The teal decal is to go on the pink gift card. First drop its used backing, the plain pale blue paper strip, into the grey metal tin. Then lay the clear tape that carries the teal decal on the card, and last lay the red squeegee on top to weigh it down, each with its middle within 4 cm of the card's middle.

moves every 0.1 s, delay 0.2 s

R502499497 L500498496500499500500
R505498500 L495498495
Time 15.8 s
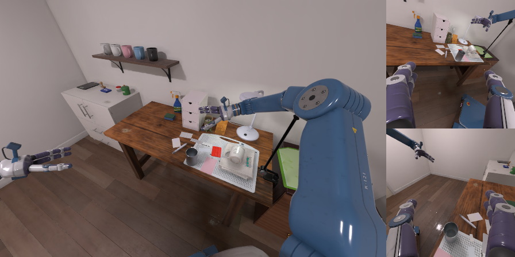C540 R511596383405531499498495600126t500425646i512574647m488574647e578536309 L377605329574536557567473431126t500575645i512426647m488426647e378544234

R503498499
hold
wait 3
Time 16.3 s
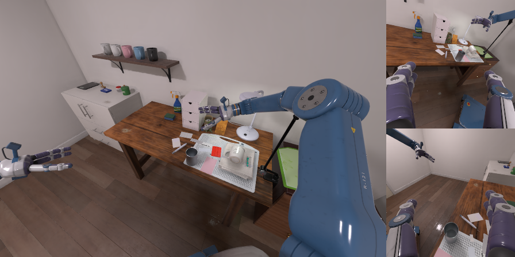C540 R512596384405531500498496600126t500425646i512574647m488574647e578537309 L376605329573536558568472432126t500575645i512426647m488426647e378544234

hold
hold
R503500498501500499500t500501500i500499500m500499500
R505504500504496495500t500512500i500488500m500488500
R507508502507492491500
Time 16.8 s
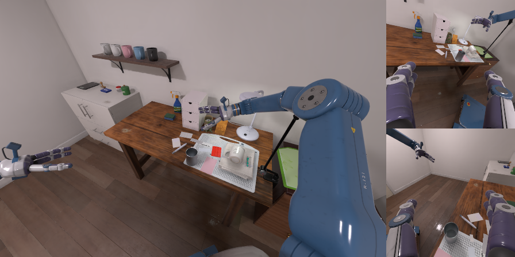C540 R512596384405531500498495600126t500425646i512574647m488574647e578537309 L376605329573536558568472432126t500575645i512426647m488426647e378544234

R508510503509490489500t500511499i500489499m500489499
R507511504510489489500t500507499i500490499m500490499
R507511504510489489500t500506500i500489500m500489500
R507511503510489488500t500506500i500488500m500488500
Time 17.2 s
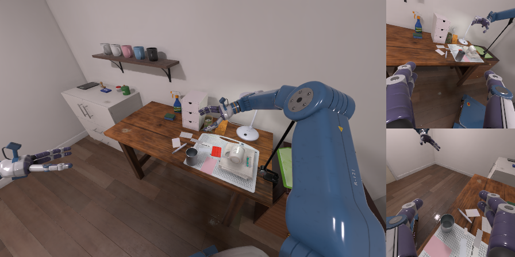C540 R514600385410543492485486598105t500438646i512560647m488560647e574538311 L376605329573536558568472432126t500575645i512426647m488426647e378544234

R506510503509490488500t500506500i500488500m500488500
R506510503509490489500t500507500i500488500m500488500
R506511502509490489500t500508500i500488500m500488500
R505512501509489489500t500509500i500488500m500488500
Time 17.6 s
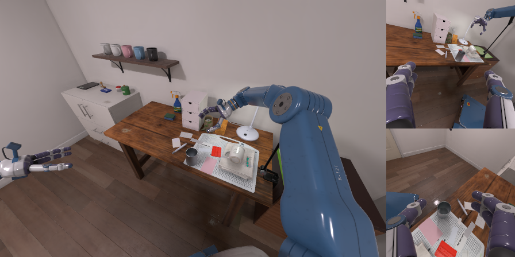C540 R516605388420559485466477591084t500445646i512546647m488546647e568542315 L376605329573536558568472432126t500575645i512426647m488426647e378544234

R505513500509489489500t500509500i500488500m500488500
R505514499509489489500t500509500i500488500m500488500
R504514497508489489500t500509500i500495500m500495500
R504515496507489489500t500511500i500495500m500495500
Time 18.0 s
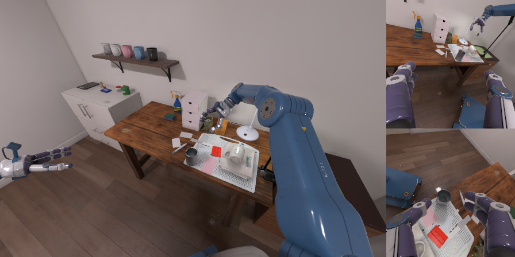C540 R518610391434573482447472580060t500455646i512533647m488533647e562546318 L376605329573536558568472432126t500575645i512426647m488426647e378544234

R504516496507489488500t500512500i500497500m500497500
R504516495507489489500t500505500i500499500m500499500
R504516494508489489500t500505499i500494499m500494499
R504515493508489489500t500505500i500499500m500499500
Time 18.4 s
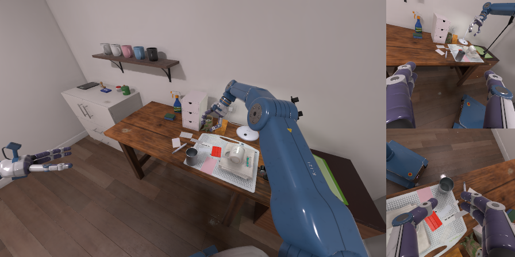C540 R520615395450585482430472565041t500468646i512526647m488526647e556551320 L376605329573536558568472432126t500575645i512426647m488426647e378544234

R504515493508489489500t500507499i500496499m500496499
R504516494508489489500t500503500i500501500m500501500
R504516494507489489500
R504517493507489488500
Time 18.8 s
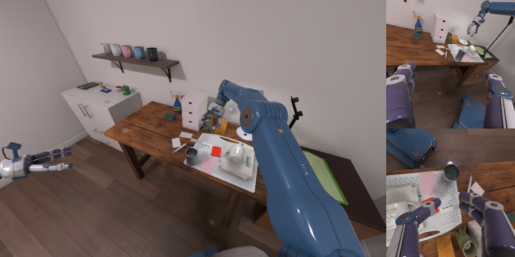C540 R522620398466593488416476549033t500474645i512524646m488524646e551553321 L376605329573536558568472432126t500575645i512426647m488426647e378544234

R504518493508489488500
R504517493508489489500
R505517493508489489500
R505517494508489488500
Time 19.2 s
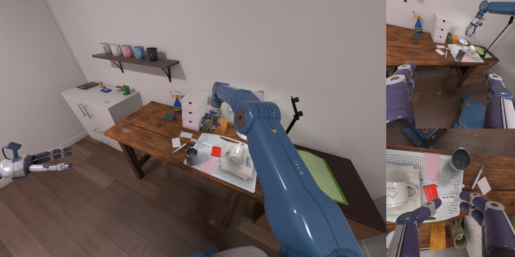C540 R523625403483599497406485531034t500474645i512525646m488525646e546553321 L376605329573536558568472432126t500575645i512426647m488426647e378544234

R505517496508488488500
R504517496507489489500
R503513493504494493500
R504509489500498497500
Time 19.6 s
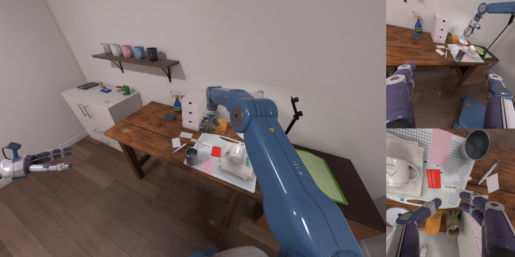C540 R524629407499599510401497513034t500474645i512525646m488525646e542550319 L376605329573536558568472432126t500575645i512426647m488426647e378544234

R504507487
hold
hold
R503512485e494536510 L499502496e505515525
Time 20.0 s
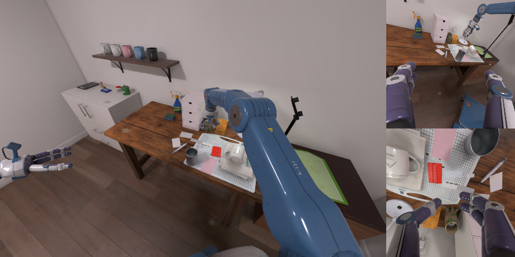C540 R524630409502599515400501510034t500474645i512525646m488525646e541549319 L376605329573536558568472432126t500575645i512426647m488426647e378544234

R503517485e494542510 L499508496e505521525
R503524485e494549510 L500514496e505527524
R503529486e494553510 L501519497e505532525
R503533487498500500500e493555510 L500523497e505534526
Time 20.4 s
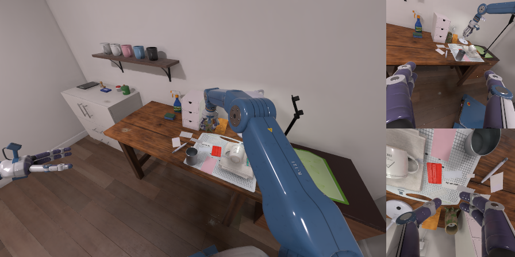C540 R524630409502599515400501510034t500474645i512525646m488525646e541549319 L375606329573536558568472432126t500575645i512426647m488426647e378544235

R503532487e494555510 L500523496e505534525
R503528487e494554510 L500521496e505533524
R503525487e493553509 L500518496e505532523
R503524488e493553509 L500517496e505532523
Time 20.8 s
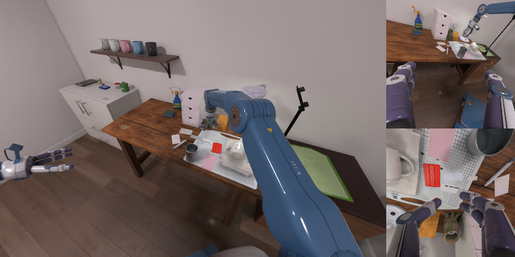C540 R524632409502599515400500509034t500474645i512525646m488525646e541549319 L376607329573536558568472432126t500575645i512426647m488426647e378544235

R503525488e493554509 L500519496e505532523
R503527489e493553509 L500520497e505533524
R503526489e494552509 L500519497e505532524
R503522489499500499500e494550509 L500516497e505530522
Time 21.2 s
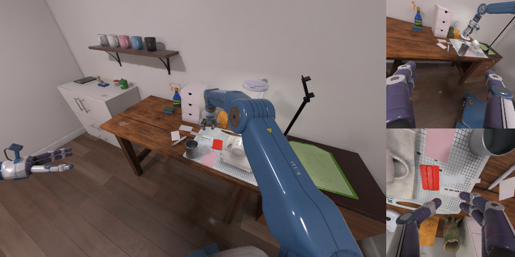C540 R524631409502599515400500510034t500474645i512525646m488525646e540549320 L375607329573536558568472432126t500575645i512426647m488426647e378544235

R503523489e494552508 L501518496e505532522
R503524490e494553509 L501519496e505533522
R502525491e494554509 L500521497e505533523
R502523491499500500500e494552509 L500519497e505532523
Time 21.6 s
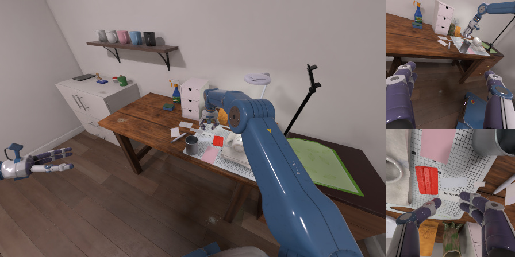C540 R524631409502599515400501509034t500474645i512525646m488525646e540549320 L375607330573536558568472432126t500575645i512426647m488426647e378544236

R502522491e494551508 L500517497e505531521
R503518491e495550508 L500514496e505530520
R503512492e494545508 L500509496e505525520
Re494537508 Le504517520
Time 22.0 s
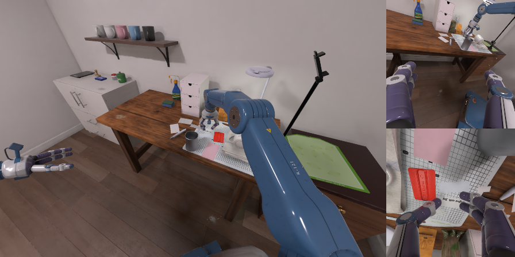C540 R524631409502599515400501509034t500474645i512525646m488525646e540549320 L375606330573536558568472432126t500575645i512426647m488426647e378544236

hold
hold
hold
R502504491
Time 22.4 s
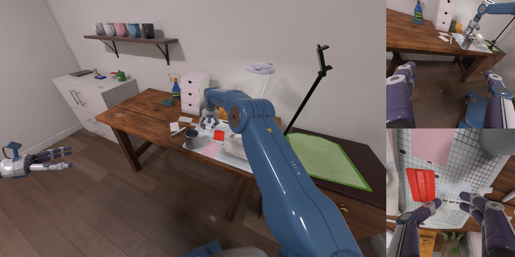C540 R524629410502599515400500509034t500474645i512525646m488525646e540550320 L375605330573536558568472432126t500575645i512426647m488426647e378544236

R502511491498501500500
R502517491497500501500
R502522490497500501500
R502521490497500501500
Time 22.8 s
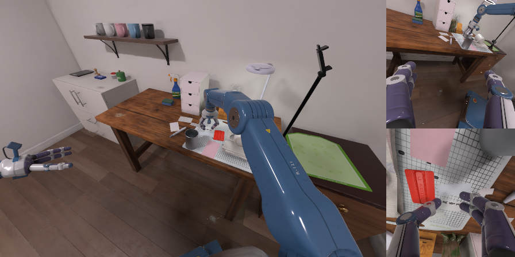C540 R524632409502599513400500510034t500474645i512525646m488525646e540551320 L375605330573536558568472432126t500575645i512426647m488426647e378544236

R502518490497500501500
R502515490
R502510490499500501500
R502505490
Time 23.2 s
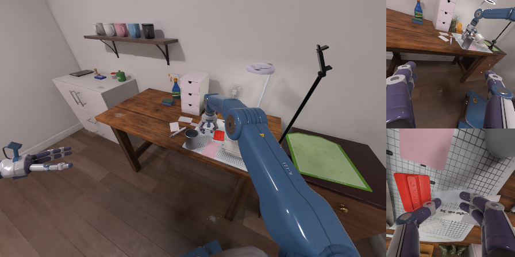C540 R523639409500600510400499509034t500474645i512525646m488525646e540559322 L375605330573536558568472432126t500575645i512426647m488426647e378544236

R503503489499500500500
hold
hold
hold
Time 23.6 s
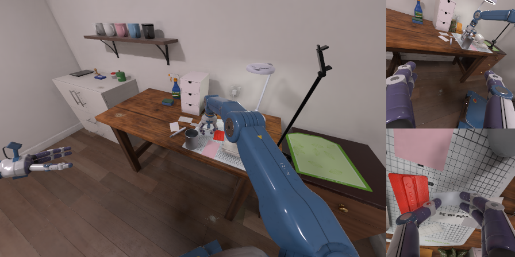C540 R523641410499600509400498509034t500474645i512525646m488525646e540562323 L375605330573536558568472432126t500575645i512426647m488426647e378544236

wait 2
R503501488
R503503488
R503503488501500500500
R503503489
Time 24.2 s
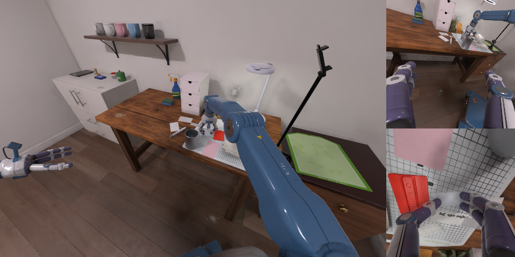C540 R523641410499600509400498509034t500474645i512525646m488525646e539562323 L375605330573536558568472432126t500575645i512426647m488426647e378544236

hold
hold
hold
Ri500501501
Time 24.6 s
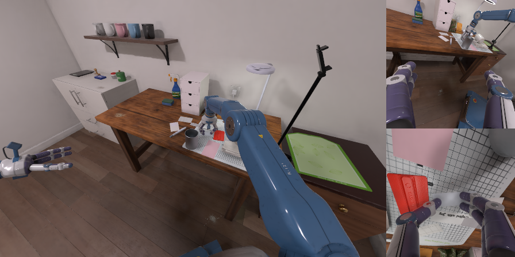C540 R523642410499599510400498509034t500474645i512525646m488525646e540561323 L375605330573536558568472432126t500575645i512426647m488426647e378544236

hold
Rt500499501
Ri500502501
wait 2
Rt500506500i500495500m500496500
R502503489
R502502489498500500500
Rt500506500i500494500m500496501
R503503489t500506500i500495500m500496501
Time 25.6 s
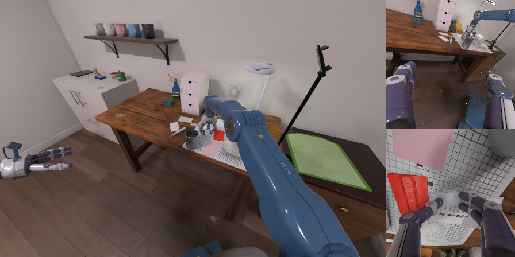C540 R523641410499599510400498509026t500478646i512522647m488522646e540561323 L375605330573536558568472432126t500575645i512426647m488426647e378544236

Ri500495500m500496500
Rt500506500i500494500m500494500
R502502489t500506500i500494500m500494500
Rt500506500m500495500
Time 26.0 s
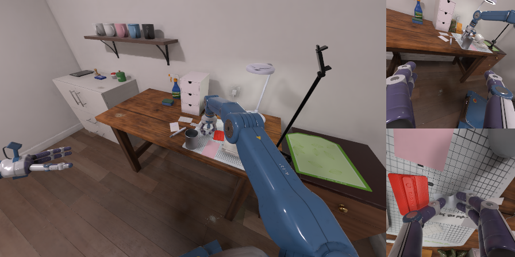C540 R523641410499600509400498509018t500483646i512518647m488518647e539563324 L375605330573536558568472432126t500575645i512426647m488426647e378544236

Rt500507500i500494500m500494500
Rt500507499i500494499m500494499
Rt500507499i500494499m500494499
Rt500506500i500494500m500494500
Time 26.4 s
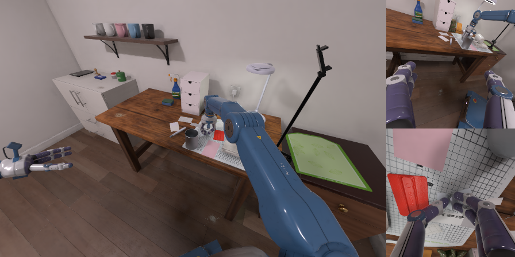C540 R523641410499600509400498509006t500489646i512513647m488511647e539563324 L375605330573536558568472432126t500575645i512426647m488426647e378544236

Rt500505500i500495500m500495500
R504503489501501499500t500505500i500495500m500495500
Rt500505499i500493499m500493499
R504503489t500503499
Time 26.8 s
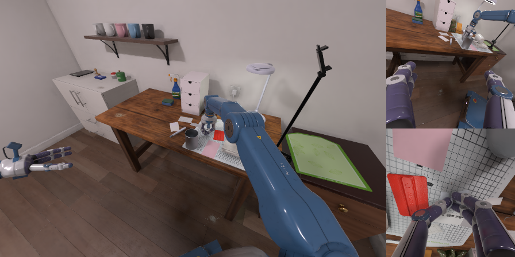C540 R523641410499600509400498509000t500494647i512509647m488507648e539563324 L375605330573536558568472432126t500575645i512426647m488426647e378544236

R504503489i500492499m500496499
Ri500492499
Rt500508496i500495497m500494497
Rt500509496i500495497m500493497
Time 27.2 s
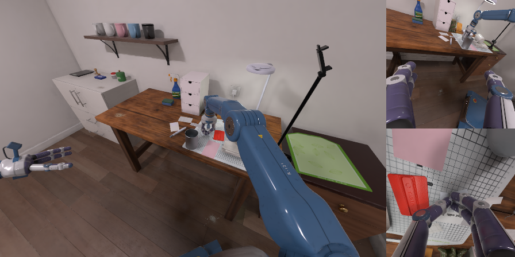C540 R523641410499599510400498509000t500493648i512507648m488506648e540561323 L375605330573536558568472432126t500575645i512426647m488426647e378544236

hold
hold
hold
R503495488500500500500
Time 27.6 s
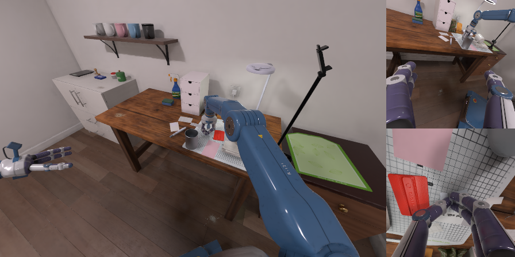C540 R523641410499599510400498509000t500494647i512507647m488506648e540561323 L375605330573536558568472432126t500575645i512426647m488426647e378544236

R502486487501500499500
R501473488504500499500
R499465488505500499500
R497460487506500499500
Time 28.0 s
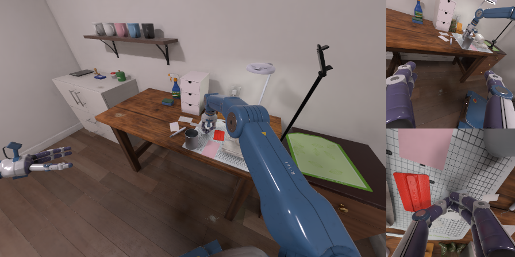C540 R523637409500599513400499509000t500494647i512507647m488506648e540556322 L375605330573536558568472432126t500575645i512426647m488426647e378544235

R495458485506500499500
R491457484506500499500
R487458482506500499500
R481465476507500499500
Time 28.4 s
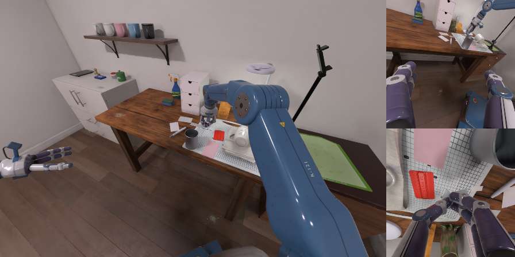C540 R521620405501598522400499509000t500494647i512506647m488506648e541539315 L375605330573536558568472432126t500575645i512426647m488426647e378544236

R476476469507500499500
R473488464506500499500
R472498463505500499500
R473507467
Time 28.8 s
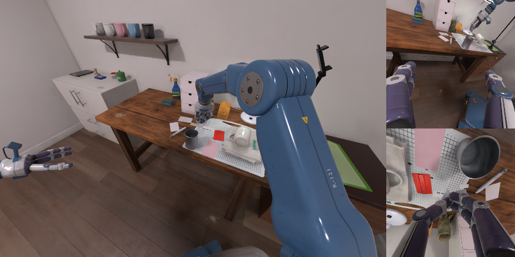C540 R512607396502595532400499509000t500494647i512506647m488506648e537523302 L375605330573536558568472432126t500575645i512426647m488426647e378544236

R477514476501500500500
R484517486
R490516493
R496510497
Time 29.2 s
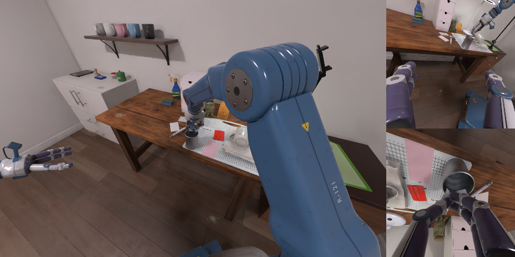C540 R501611384504593536400500509000t500494647i512506647m488506648e527517292 L375605330573536558568472432126t500575645i512426647m488426647e378544236

R499503498
R500499498500499501500
hold
hold
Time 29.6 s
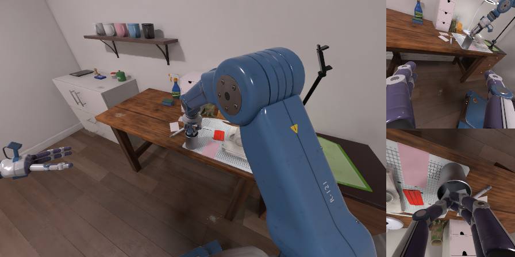C540 R499615383503593536400500509000t500494647i512506647m488506648e524519292 L375605330573536558568472432126t500575645i512426647m488426647e378544236

hold
hold
R501498498
R501497497
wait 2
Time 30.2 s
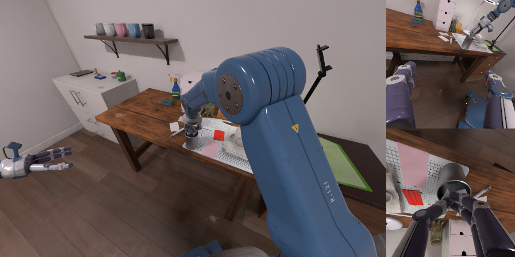C540 R499615383502593536400500508000t500494647i512506647m488506648e524519292 L375605330573536558568472432126t500575645i512426647m488426647e378544236

hold
Rt500506498i500497499m500495498
Rt500498498i500503499m500502498
Rt500489499i500510500m500510499
Rt500486499i500512500m500512499
Ri500510500m500511500
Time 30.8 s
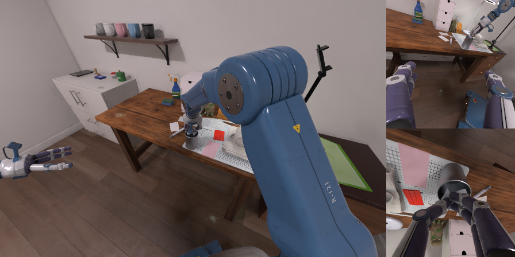C540 R499614383503593535400500508000t500494647i512507647m488506648e524518292 L375605330573536558568472432126t500575645i512426647m488426647e378544236

hold
hold
hold
hold
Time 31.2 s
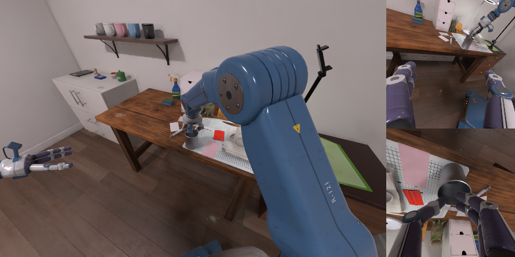C540 R499614383503593535400500508019t500481646i512518647m488518647e524518292 L375605330573536558568472432126t500575645i512426647m488426647e378544236

hold
hold
hold
hold
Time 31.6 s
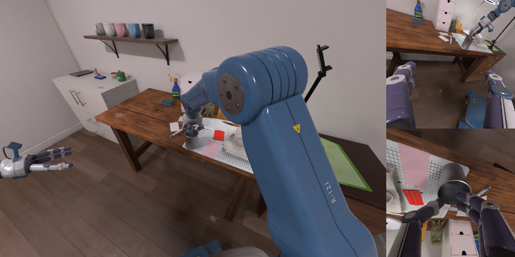C540 R499614383503593535400500508021t500480646i512519647m488519647e524518292 L375605330573536558568472432126t500575645i512426647m488426647e378544236

R508490498499499499500t500492500i500507500m500507500
R517482497498497499500
R529483496496491498500
R539491495494486497500i500503500m500503500
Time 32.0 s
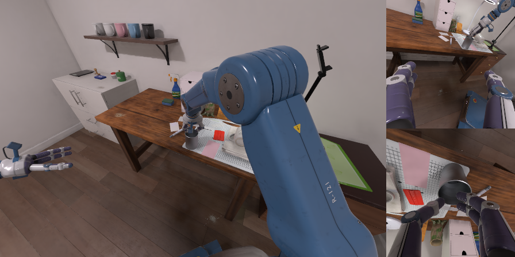C540 R501613383503594535400500508023t500479646i512520647m488520647e525518292 L375606330573536558568472432126t500575645i512426647m488426647e378544236

R545498495492484496500
R546500495492484495500
R545501495492484494500
R546501495492483494500
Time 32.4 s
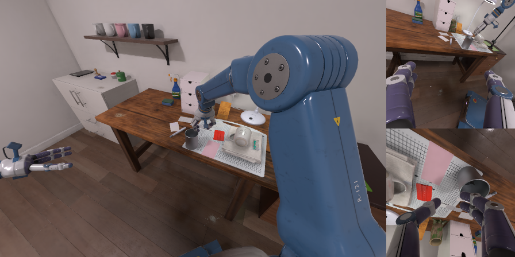C540 R515609382500596528401503490036t500473646i512526647m488526647e539514293 L375605330573536558568472432126t500575645i512426647m488426647e378544236

R545501496492483495500
R546501496492483495500
R546502495492484494500
R546501495492484494500
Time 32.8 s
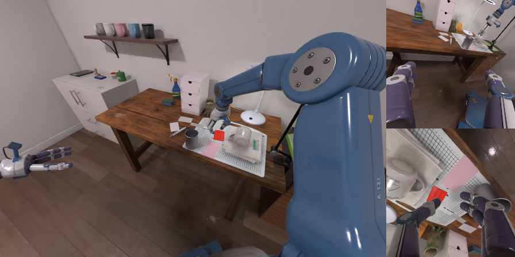C540 R533610380501599516407507465036t500472646i512526647m488526647e556516296 L375605330573536558568472432126t500575645i512426647m488426647e378544236

R546501495491484494500
R546501496491484494500
R546502498492483494500
R546502499492483494500
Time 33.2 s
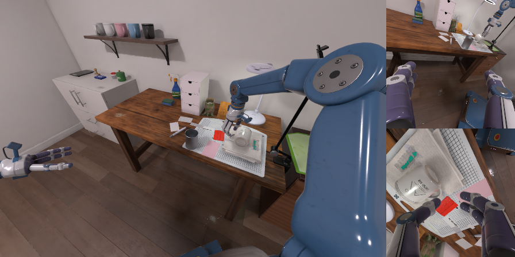C540 R552611379505600505419507442036t500472646i512526647m488526647e569520299 L375605330573536558568472432126t500575645i512426647m488426647e378544236

R547501500492483494500
R546502501491484494500
R545506501491484494500
R543511501492484494500
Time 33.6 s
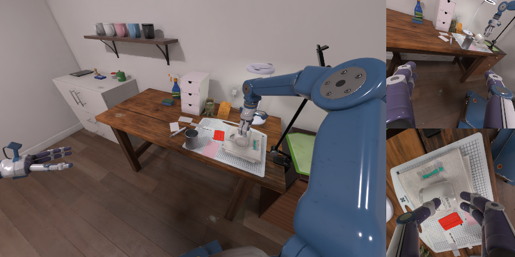C540 R571612379512599496436504423036t500472646i512526647m488526647e578526301 L375605330573536558568472432126t500575645i512426647m488426647e378544236

R538520500493486495500
R531528498495490496500
R520531497498494497500
R511528495
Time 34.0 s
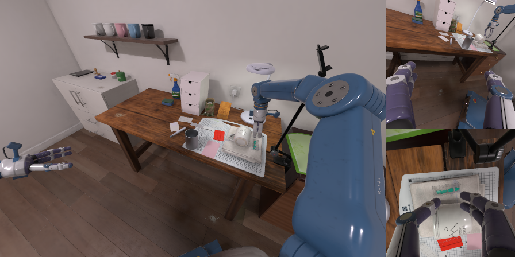C540 R588617380520597487455497411036t500472646i512526647m488526647e581534306 L375605330573536558568472432126t500575645i512426647m488426647e378544236

R505516495500500499500
hold
hold
hold
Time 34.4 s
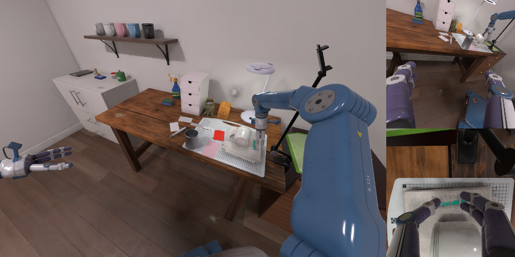C540 R594629380522596486460496408036t500472646i512526647m488526647e583540309 L375605330573536558568472432126t500575645i512426647m488426647e378544236

R501505497499500500500
R501512498498500501500
R501515498
R500513497499501501500
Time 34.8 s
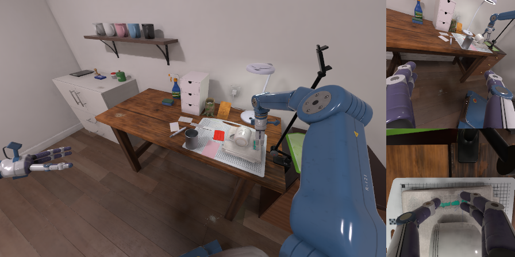C540 R593630380522596485460495408036t500472646i512526647m488526647e582540310 L375605330573536558568472432126t500575645i512426647m488426647e378544236

R500509497
R501506497
R502502496500500500500
R502501496
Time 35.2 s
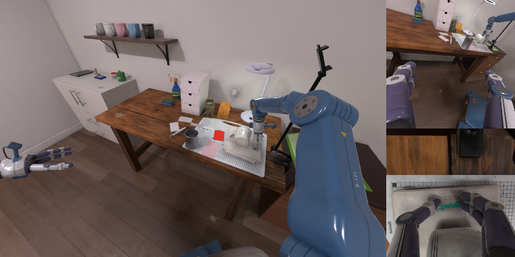C540 R593636381521596484460493409036t500472646i512526647m488526647e581544313 L375605330573536558568472432126t500575645i512426647m488426647e378544236

hold
hold
hold
R502499495t500503499i500498499m500498499
R502500495499500500500t500507498i500495499m500495499
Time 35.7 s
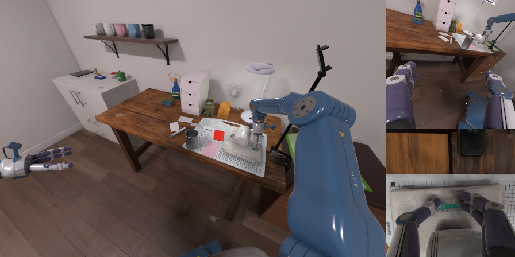C540 R593637381521596484460493408036t500473646i512526647m488526647e580545313 L375605330573536558568472432126t500575645i512426647m488426647e378544236

Rt500511497i500492498m500492498
Rt500511497i500492498m500492498
Rt500509498i500493499m500493499
Rt500506499i500495499m500494499
Rt500505499i500496499m500495499
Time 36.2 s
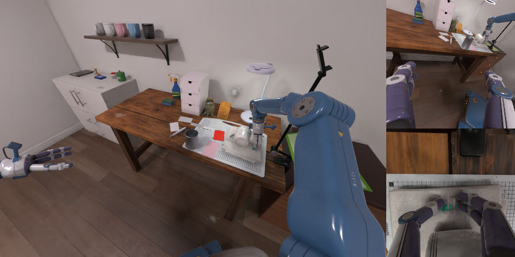C540 R593637381521596483461492408021t500481643i512519645m488520645e580545313 L375605330573536558568472432126t500575645i512426647m488426647e378544236

Ri500496499m500495499
Rt500502500i500498500m500497500
Rt500500501i500500501m500499501
Rt500498502
